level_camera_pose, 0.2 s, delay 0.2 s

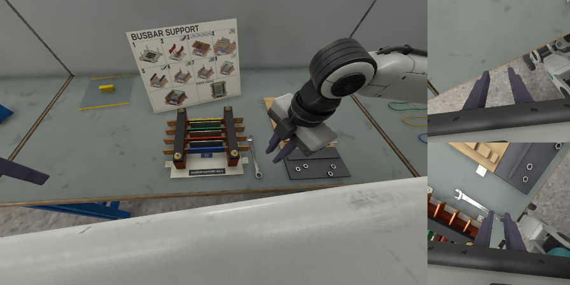R 175 382 198, -1 100 0, 44 0 -90, 22. L -420 328 115, 0 100 0, 97 0 -26, 41. Base. Camera 469, 0 85 53, 100 0 0
R544595299499600500544500410022 L395582279500600500597500474041 B500500500

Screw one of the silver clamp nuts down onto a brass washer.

R567606297500600500572500431022
